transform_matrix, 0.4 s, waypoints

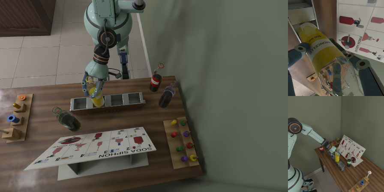R 543 -85 195, 53 -38 -76, 61 -45 65, 52, tips 0 -68 145, 14 10 150, -12 10 150. Base. Camera 876 44 811, -43 15 -89, 14 99 10
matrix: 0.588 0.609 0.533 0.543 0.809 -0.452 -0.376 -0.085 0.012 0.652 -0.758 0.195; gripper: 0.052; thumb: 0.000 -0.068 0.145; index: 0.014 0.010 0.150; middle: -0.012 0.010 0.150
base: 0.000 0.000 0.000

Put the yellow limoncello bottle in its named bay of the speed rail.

matrix: 0.588 0.610 0.531 0.542 0.809 -0.453 -0.375 -0.085 0.012 0.650 -0.760 0.192; gripper: 0.037; thumb: 0.000 -0.031 0.143; index: -0.025 -0.011 0.119; middle: 0.025 -0.013 0.117
base: 0.001 0.000 0.000
